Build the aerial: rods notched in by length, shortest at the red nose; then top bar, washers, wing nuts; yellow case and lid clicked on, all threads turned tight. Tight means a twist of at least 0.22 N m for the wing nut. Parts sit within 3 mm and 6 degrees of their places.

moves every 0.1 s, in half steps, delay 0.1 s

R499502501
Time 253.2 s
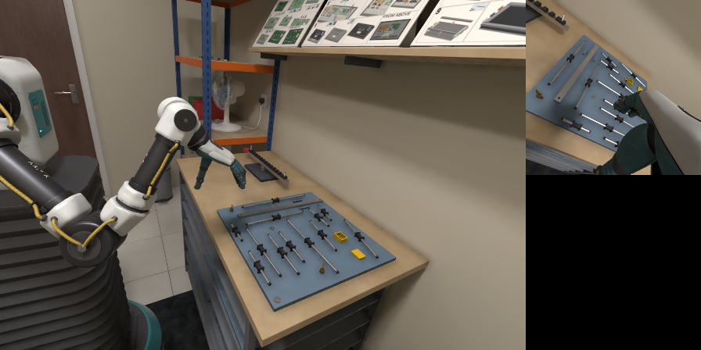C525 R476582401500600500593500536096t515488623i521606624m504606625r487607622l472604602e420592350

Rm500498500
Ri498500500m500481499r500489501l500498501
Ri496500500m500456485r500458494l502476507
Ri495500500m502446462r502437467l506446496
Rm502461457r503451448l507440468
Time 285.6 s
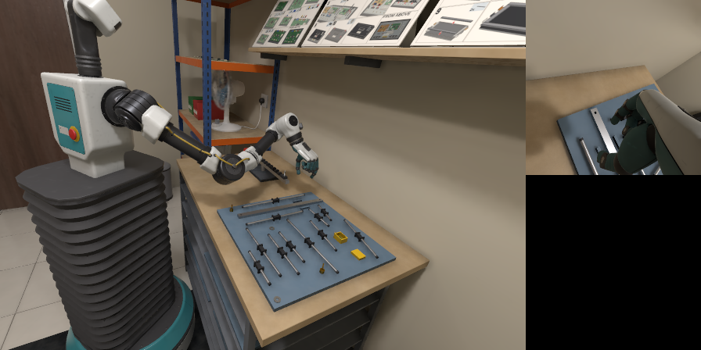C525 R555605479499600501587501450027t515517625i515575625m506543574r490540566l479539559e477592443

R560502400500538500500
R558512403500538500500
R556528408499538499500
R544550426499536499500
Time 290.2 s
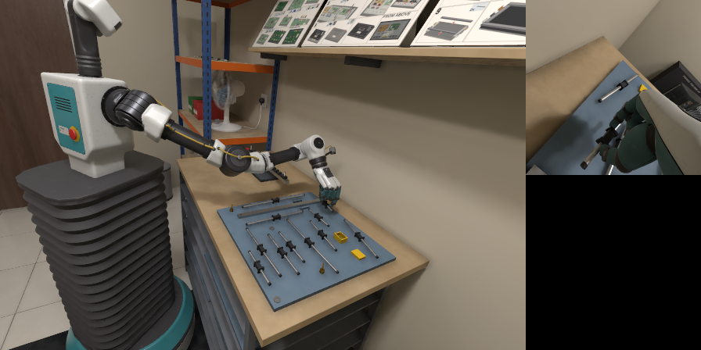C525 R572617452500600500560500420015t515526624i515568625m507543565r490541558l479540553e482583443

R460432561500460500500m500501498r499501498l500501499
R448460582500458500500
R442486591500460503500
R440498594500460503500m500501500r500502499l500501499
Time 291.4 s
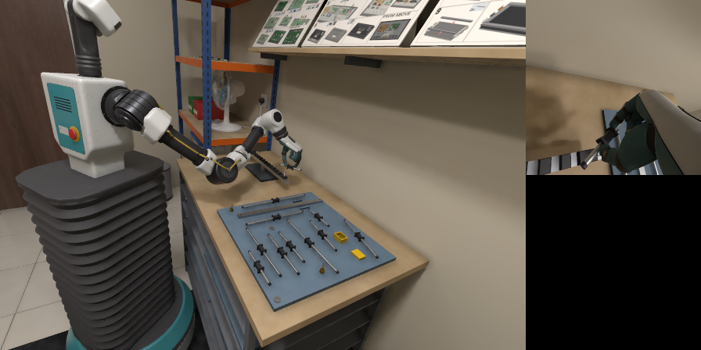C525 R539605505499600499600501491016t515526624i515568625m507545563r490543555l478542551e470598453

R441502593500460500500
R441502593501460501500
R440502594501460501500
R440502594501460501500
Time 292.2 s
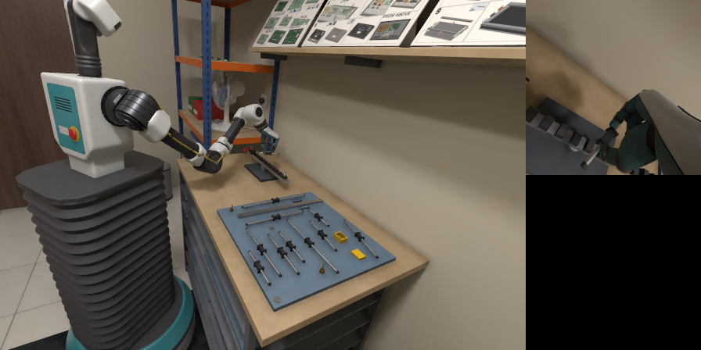C525 R514605545500600499589501546016t515526624i515568625m507545563r490543555l478542551e451600480

R440504594503460500500
R444512590501462499500
R449526578501466499500
R462536555501474501500
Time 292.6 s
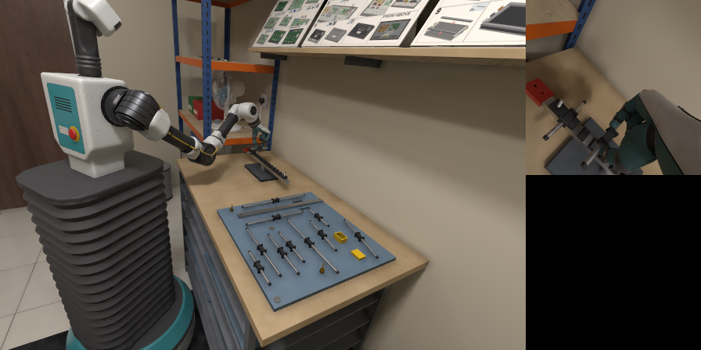C525 R502606564500600499573501568016t515526624i515568625m507545563r490543555l478542551e443596491

R481536526501484501500
R496528504
hold
hold
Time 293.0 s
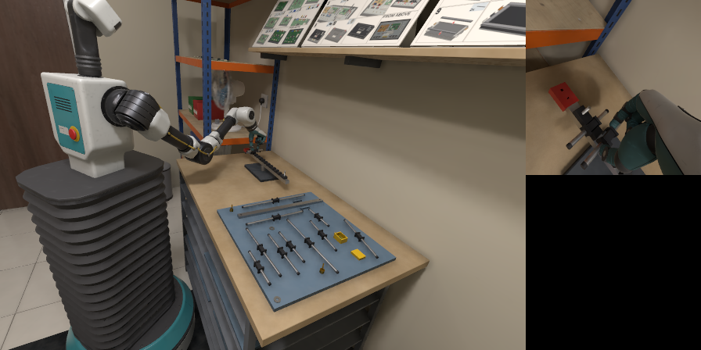C525 R498612570500600499566501575016t515526624i515568625m507545563r490543555l478542551e440596493

hold
hold
Rt500511498i502487497
R503502497500498500500
hold
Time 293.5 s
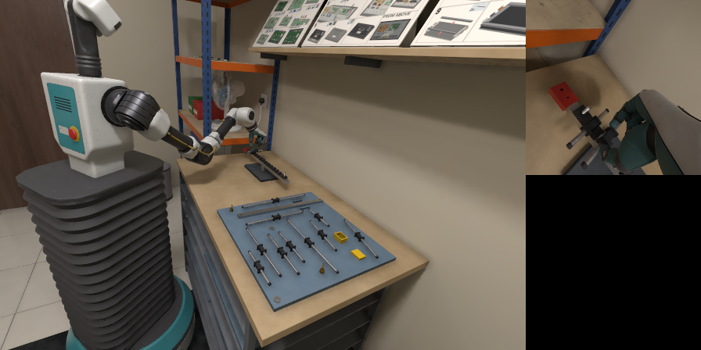C525 R499612570500600499566501575016t515526624i515568625m507545563r490543555l478542551e440596493

R501504499501502501500
R500508500t501513497
R501512499
R500512497
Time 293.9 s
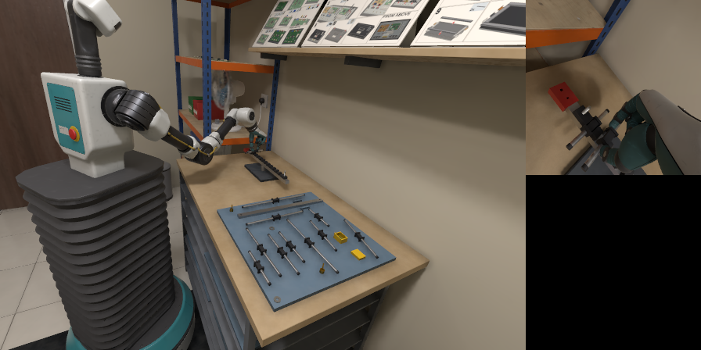C525 R499613570499600500566501575016t514525625i515567625m507545563r490543555l478542551e440596493

R501514496
R500514497
R501514496
R501514496
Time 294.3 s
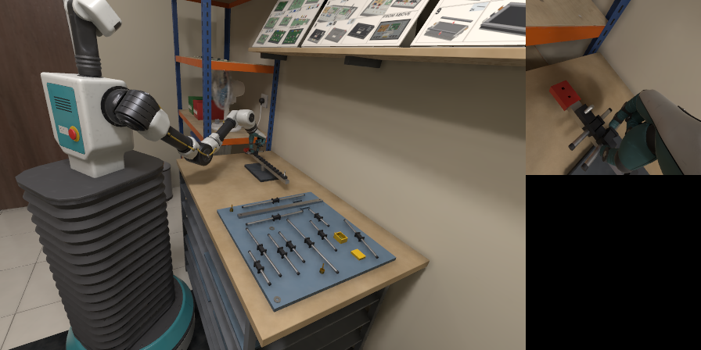C525 R499615571499600500566501575016t514526625i515567625m507545563r490543555l478542551e439597492

R501512496
R501508496
hold
hold
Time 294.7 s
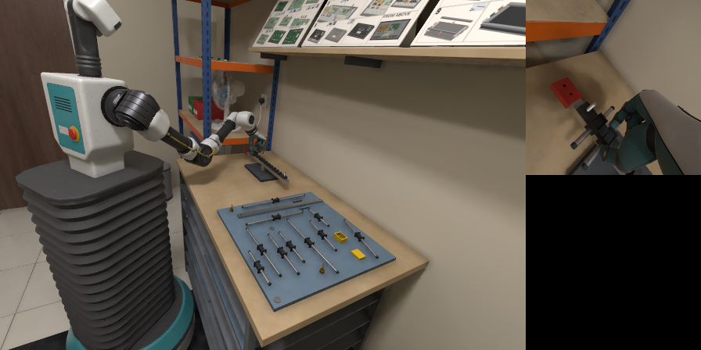C525 R499617570499600500566501575016t514526625i515567625m507545563r490543555l478542551e439598492

Rt501507498i501493498
R501500496t500501500i500499500
Rt500498500i500502500
Rt500496500i500503500
Rt500492500i500507500m500499502r500499501l500499501
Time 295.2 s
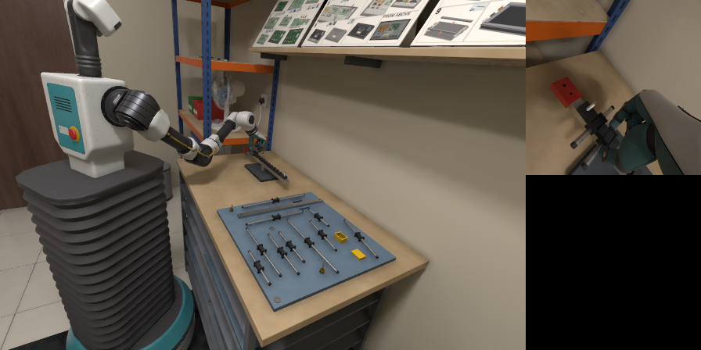C525 R499617570499600500566501575018t514524625i515569626m507545563r490543555l478542551e439598492

Ri500508500m500499505r500499502
Rt501496500i500504500m500498507r500498506l501498505
Rt501499500m500499507r500499504l501499504
Rm500500505r500499506l501498504
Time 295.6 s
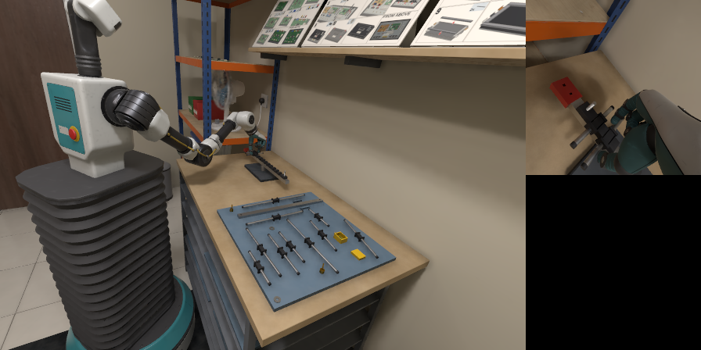C525 R499617570499600500566501575028t514517625i515577626m507544568r490542558l478540553e439598492

R500500497m500501503r500499505l500499504
Rt500501500m500500502
Rl501500502
Rr500500501
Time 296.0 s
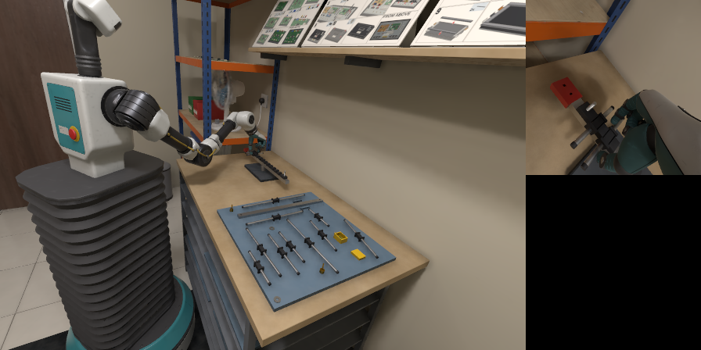C525 R499617570499600500566501575027t515518625i515576626m507543574r490540566l479539559e439598492

R501500496
hold
R501492496
R503476494500502500500
R513462477500508500500
R531456447500518500500
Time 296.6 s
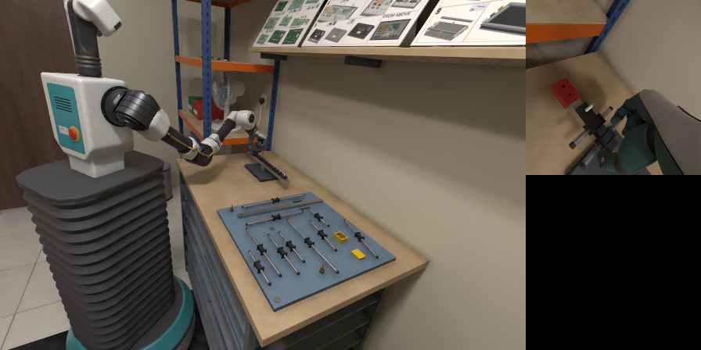C525 R499615570499600500567501575027t515518625i515576626m507543574r490540566l479538559e439597492

R548466419500528500500
R559480405501532501500
R562492399499534501500
R563498397499536501500
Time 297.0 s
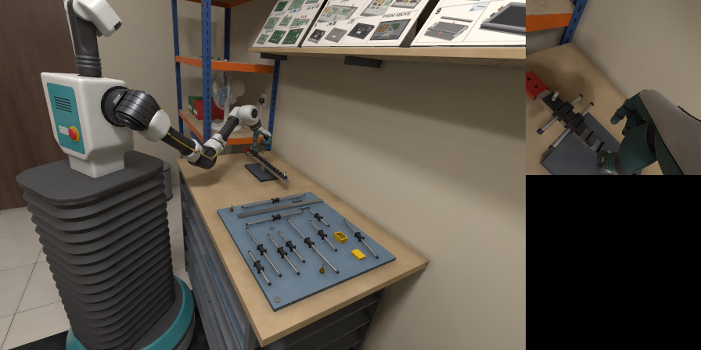C525 R507607557500600500578500562027t515518625i515576626m507543574r490540566l479538559e445599486

R560498397500536500500
R561498393500538500500
R559500393500538500500
R559500393500538500500
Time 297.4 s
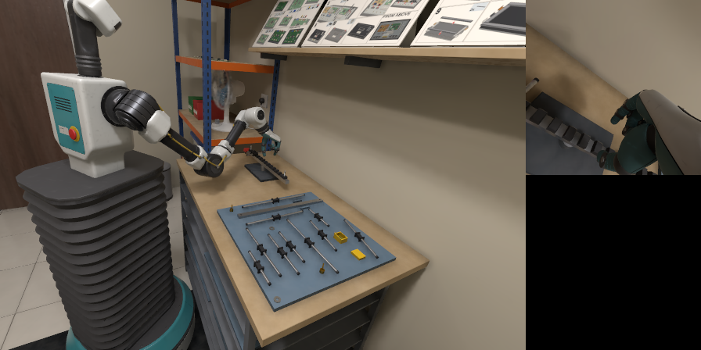C525 R519607536499600500591500541027t515518625i515576626m507543574r490540566l479538559e455603473

R557500392499538501500
R557498392499540501500
R554500395500540500500
R554500392499540499500
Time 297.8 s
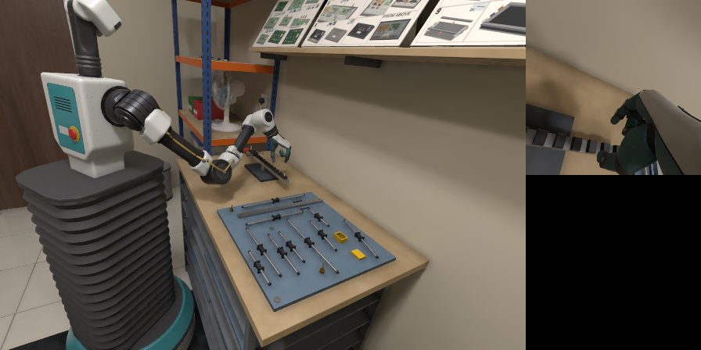C525 R530606515499600500599501515027t515518625i515576626m507543574r490540566l479538559e465602458

R553500391499540499500
R551500389500540500500
R551500389500540500500
R551500389500540500500
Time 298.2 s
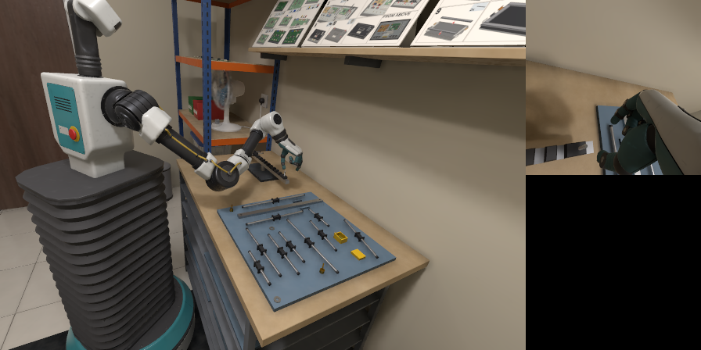C525 R541606494500600500599500486027t515518625i515576626m507543574r490540566l479538559e473597440

R551500389500540500500
R550500388500538500500
R550498388500534500500
R548500387499532501500
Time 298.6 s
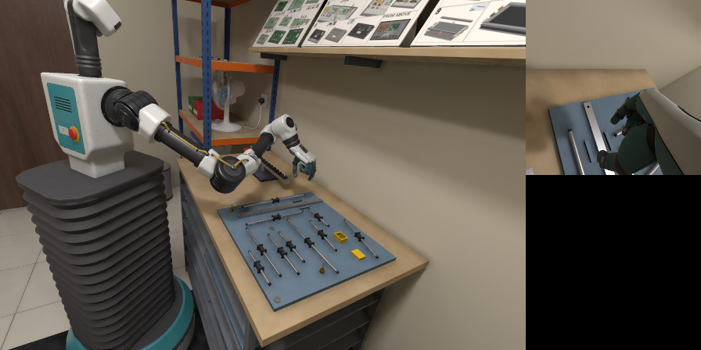C525 R551605472500600501591500460027t515518625i515576626m507543574r490540566l479538559e480586421

R547506388499530501500
R546522392500530500500
R539540408501528499500
R526564437500526500500
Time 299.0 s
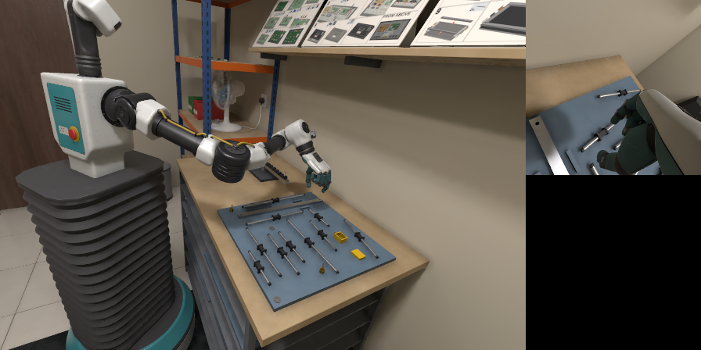C525 R561606451500600500581500441027t515518625i515576626m507543574r490540566l479538559e483566406

R512574467500520500500
R501566490500512500500
R500540494499506499500
hold
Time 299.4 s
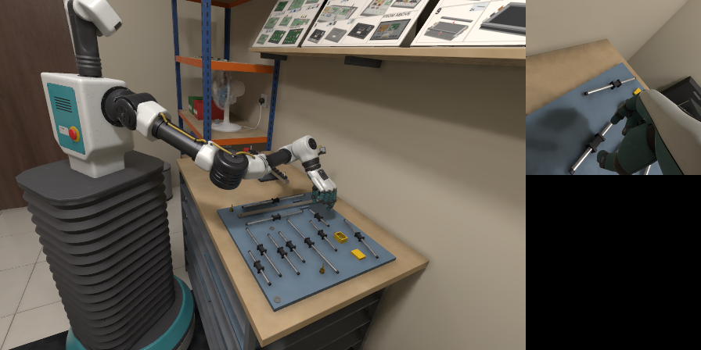C525 R565619442500600500571500430027t515518625i515576626m507543574r490540566l479538559e481576409

hold
R500502497
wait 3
R500504497
R498506496
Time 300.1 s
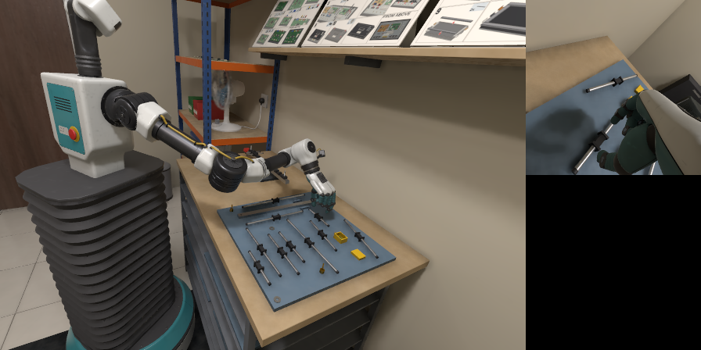C525 R564621442500600500570500429027t515518625i515576626m507543574r490540566l479538559e480579411

hold
hold
R501502496
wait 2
R501516496
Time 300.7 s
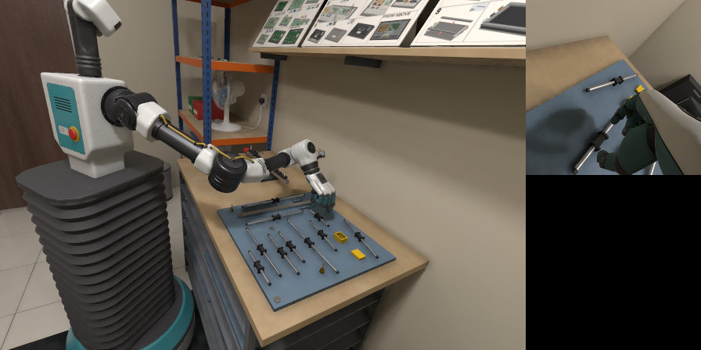C525 R564621442500600500570500429027t515518625i515576626m507543574r490540566l479538559e480579411

R501532496500502500500
R501542496
R501536496
R500522497
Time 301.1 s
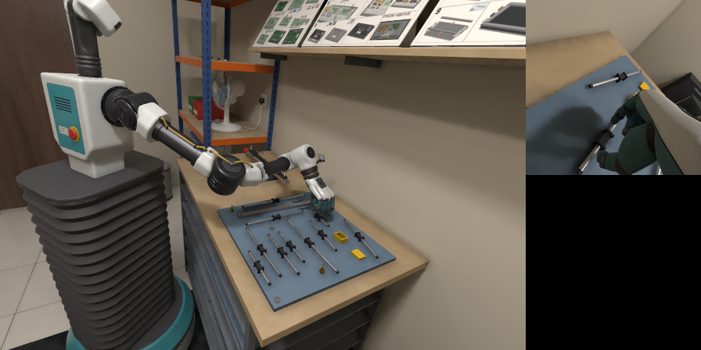C525 R564626442500600500570500428027t515518625i515576626m507543574r490540566l479538559e479582413

R500510497
hold
hold
R500504497t500505500i500494500
hold
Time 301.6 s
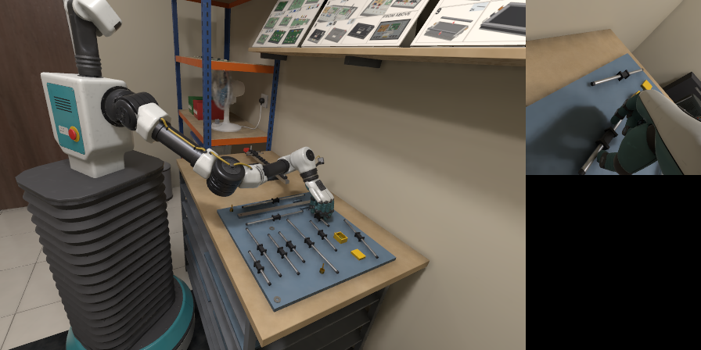C525 R564628442500600500570500428027t515518625i515576626m507543574r490540566l479538559e479584414

R500506497t500505500i500494500
Rt500505500i500494500
Rt500505500i500494500
Rt500502500i500499500
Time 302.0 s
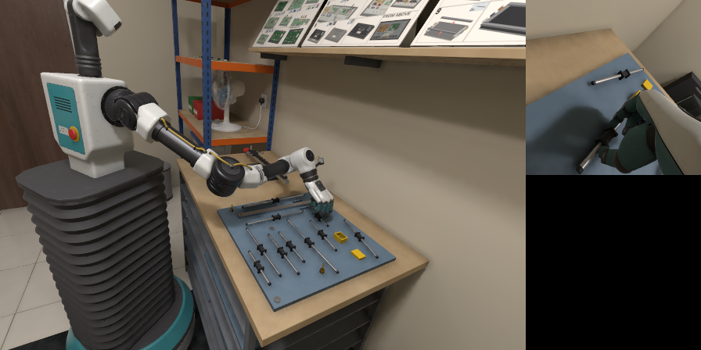C525 R564629442500600500570500428017t515524625i515569626m507543574r490540566l479538559e479584414

Rt500505499i500495499
Rt501509497i501490497m500500498r500500498l500501498
R501502496t501512497i502487496m500500497r500500497l500500497
Rm500500497r500500497l501500497
Rt501512497m500500497r500500497l501501497
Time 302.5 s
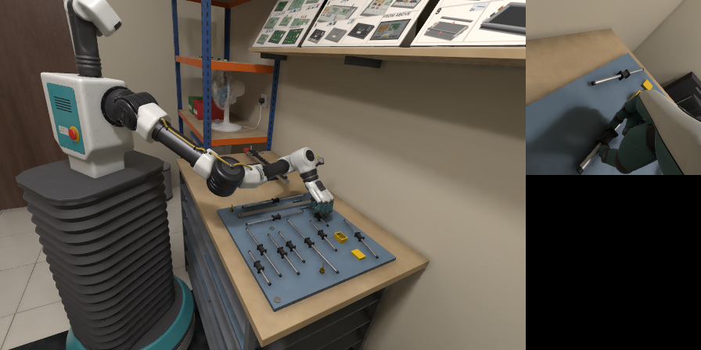C525 R564628442500600500570500428015t515525624i515567625m507543572r490540564l479539557e479584414

R500498497m500500497r500500497l501501498
R500488497500498500500m500500497r500500497l500500498
R501472499500496500500i501488497m500500497r500500497l500500498
R500452497500492500500
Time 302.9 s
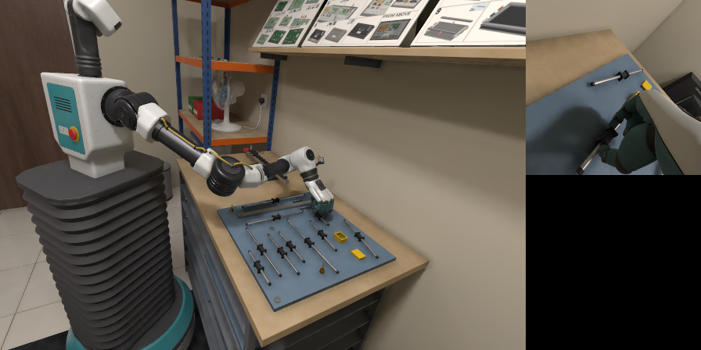C525 R564627442500600500570500429015t515525624i516567625m507543568r490540560l479540554e479583413

R495432509500486500500m500500497r500501497l500501498
R485418527500478500500
R472424556501472501500
R459444579500470503500m500501498r499501499l500501499
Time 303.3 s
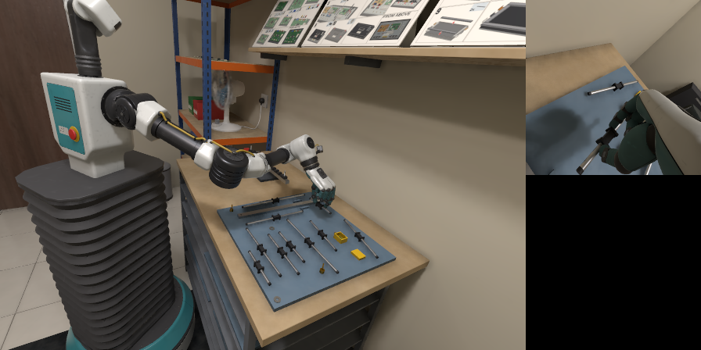C525 R563614445501600500576499436015t515525624i515567625m507543565r490541557l479540552e482571406

R451468594500470503500
R450482601501468501500
R451488602500466500500m500501499r500502499l500501500
R450490601500464500500
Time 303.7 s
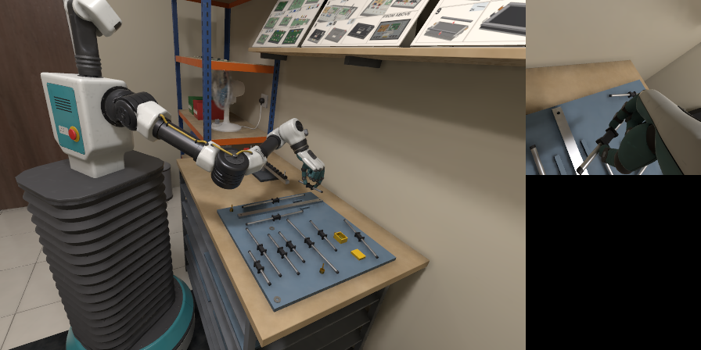C525 R555605463500600500589500453016t515525624i515567625m507544563r490542556l478541551e482578413

R450490604500462500500
R452490598501460499500
R452492598503458500500
R452492598501458501500
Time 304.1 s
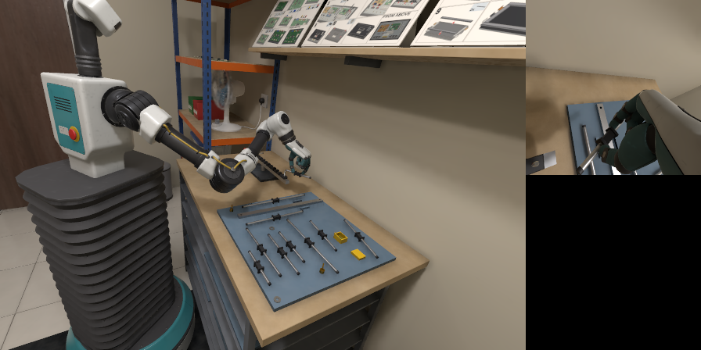C525 R545603485500600499598500478016t515525624i515567625m507545562r490543556l478542551e477592432

R452492598500458500500
R450492598500458500500
R450490598500458500500
R450490598501460501500
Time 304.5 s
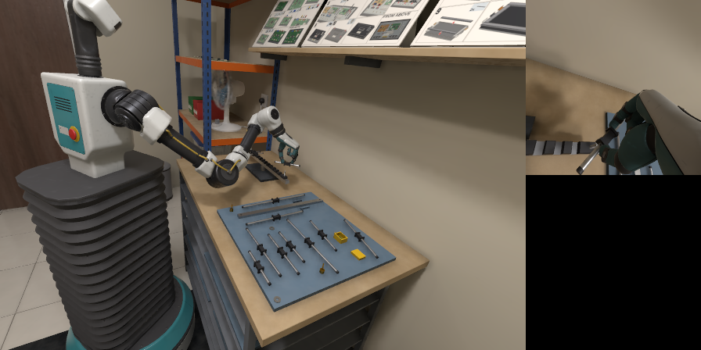C525 R535601505500600499600500508016t515525624i515567625m507545562r490543556l478542551e470599450

R448492597501460501500
R447492598501460499500
R444490598501460499500
R444490598500464500500
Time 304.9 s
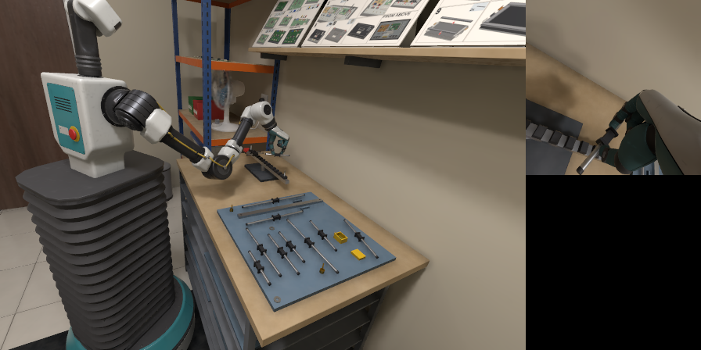C525 R524598526500600500594500535016t515525624i515567625m507545562r490543556l478542551e462600468

R441490598501468501500
R441492598501470501500
R440502597503470500500
R441518593500470500500
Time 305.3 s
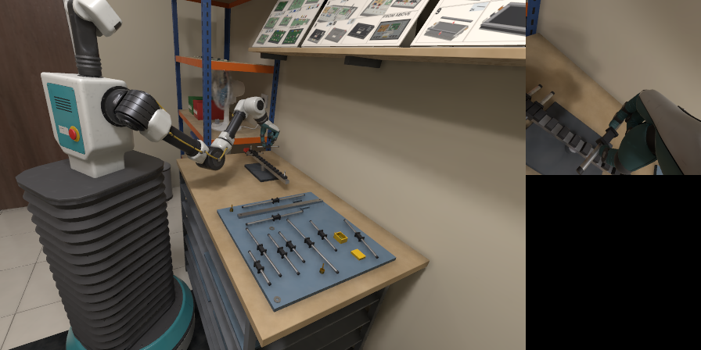C525 R513596547500600500583500556016t515525624i515567625m507545562r490543556l478542551e452597484

R452544572500472500500
R469570548501474499500
R485578522503480500500
R496562504501488501500
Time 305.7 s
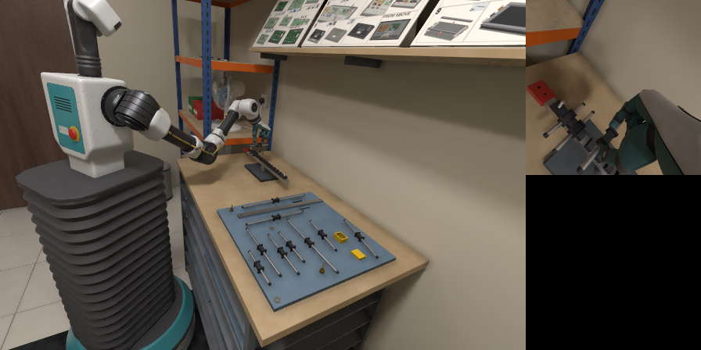C525 R503603563500600499570500572016t515525624i515567625m507545562r490543556l478542551e444596491

R500534497
R501516496
hold
hold
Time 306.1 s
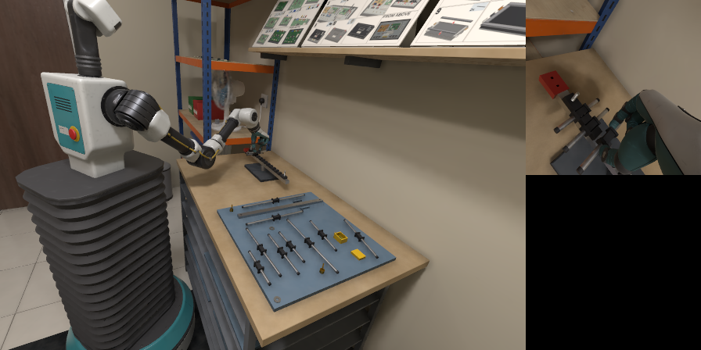C525 R502612564500600500566500575016t515525624i515567625m507545562r490543556l478542551e443599488

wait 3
R503500497
hold
hold
R501500496
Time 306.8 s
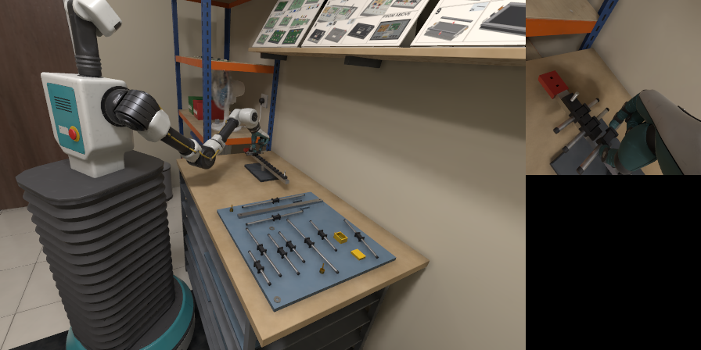C525 R502612564500600500566500575016t515525624i515567625m507545562r490543556l478542551e443599488

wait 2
R500504497501500501500
R501508499503502506500
R501512499503502508500
R501512499
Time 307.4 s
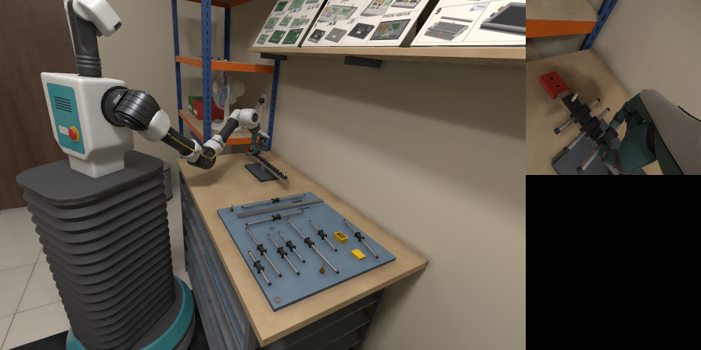C525 R502613564498600501566501575016t515525624i515567625m507545562r490543556l478542551e443599488

R500514497
R500514497
R500514497
R500514497
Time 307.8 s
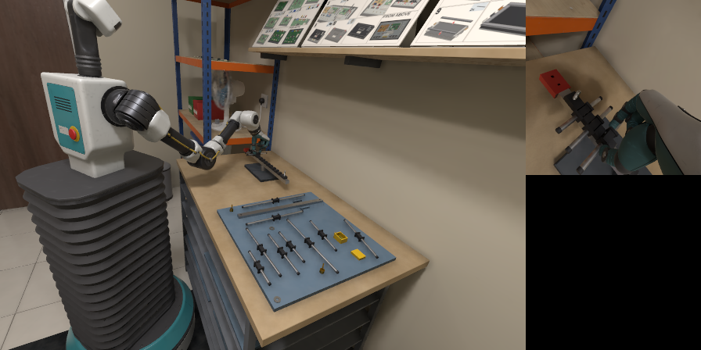C525 R502615564496600501566502575016t515525624i515567625m507545562r490543556l478542551e444600487

R500516497
R501512496
hold
hold
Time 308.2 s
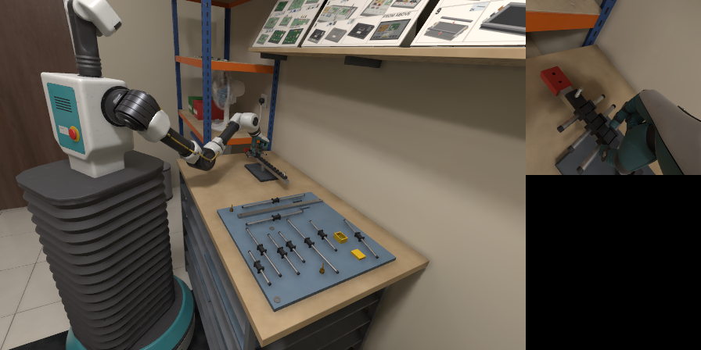C525 R502617564496600501566502575016t515525624i515567625m507545562r490543556l478542551e443600487

Rt500510498i501489497
R500500497t500504499i500496499
Rt500499500i500501500
Rt500497500i500503500
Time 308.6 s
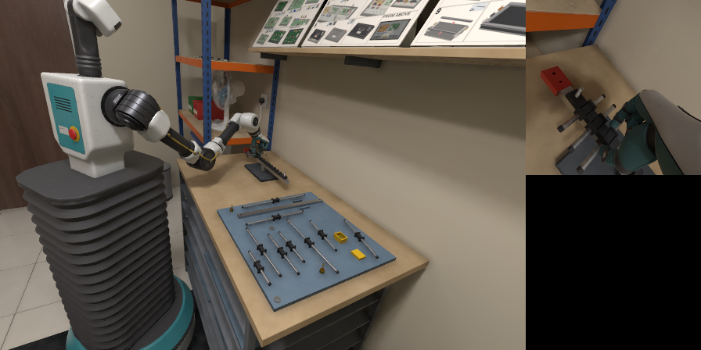C525 R502617564496600501566502575017t515525624i515568625m507545562r490543556l478542551e443600487

R503500497t500495500i500504500
Rt500493500i500507500m500499504r500498504l501498502
Rt500495500m500498507r500499503l500499503
Rt500498500m500499508r500498506l501498506
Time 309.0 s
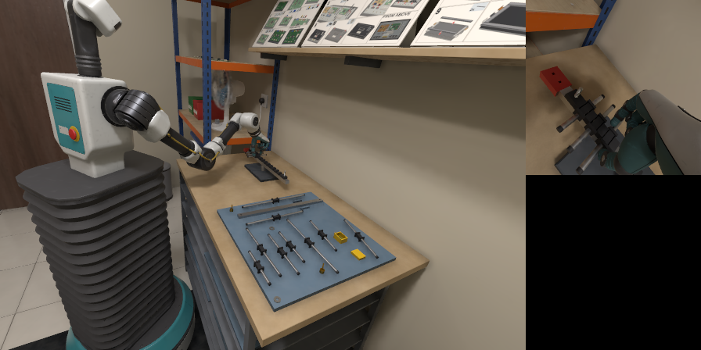C525 R502617564496600501566502575026t515519624i515574625m507544565r490542558l478541552e443600487

R500492497m500500506r500499504l500499504
R500480497m500500505r500500504
R500460497r500500502l500500502
R501444496r500500502
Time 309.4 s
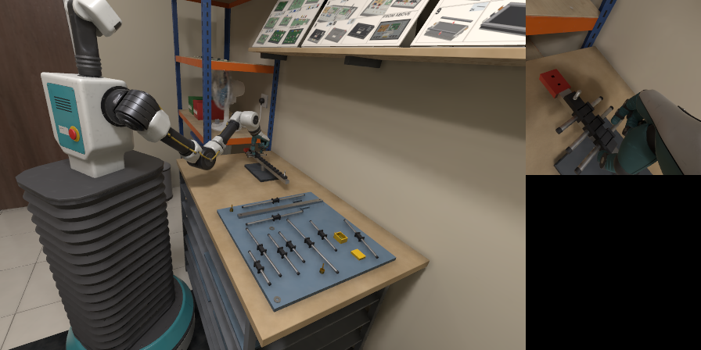C525 R502614564496600501566502575027t515518624i515576625m507543573r490541563l478540557e444600487

R501440496r500500502
R501452496r500500502l501500501
R500472497r500499501
R500488497r500499501l500500501
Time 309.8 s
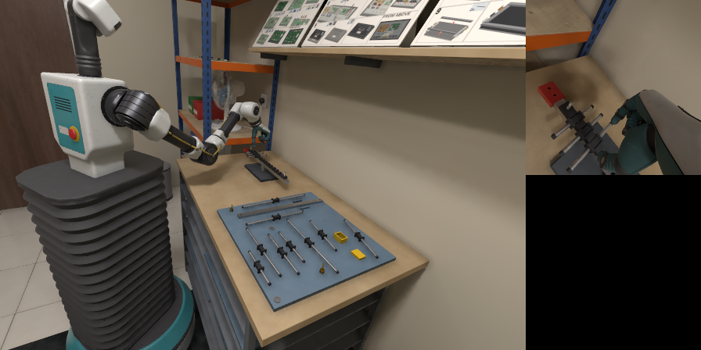C525 R502604564496600501566502575027t515518624i515576625m507543574r490541565l479540559e445595490

hold
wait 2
B500501493
B499504481
B498508467
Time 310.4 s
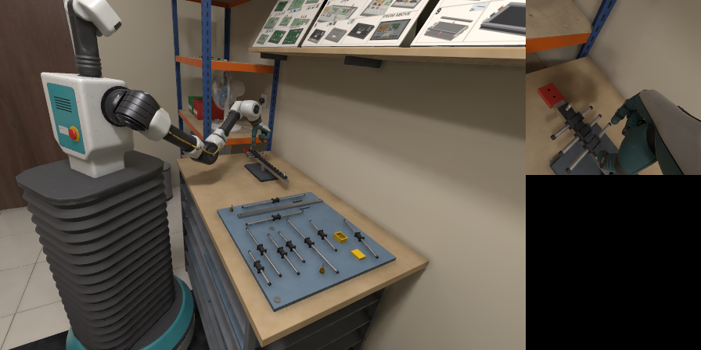C525 R502603564496600501567502574027t515518624i515576625m507543574r490540566l478540559e446595490

B497511455
B497513443
R504500493 B497515433
B496517426
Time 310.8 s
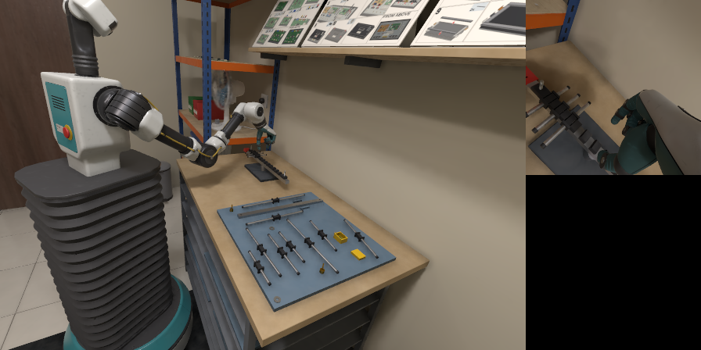C525 R511603547496600502575502566027t515518624i515576625m507543574r490540566l478540559e446595481

B496518423
B496519420
B496518421
B496517424
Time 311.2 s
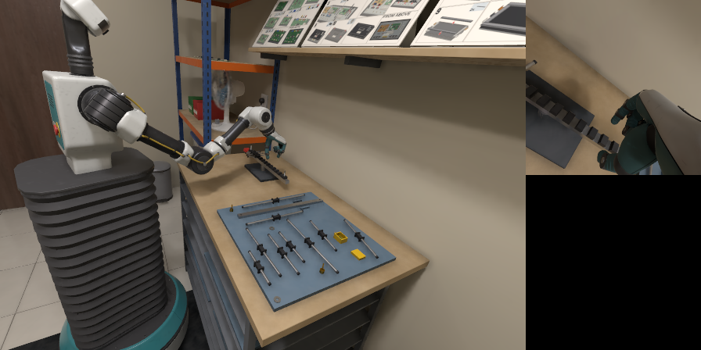C525 R522603516497600503588502548027t515518624i515576625m507543574r490540566l478540559e444595465

B497515431
R500502494 B497513440
B497511451
B497509463
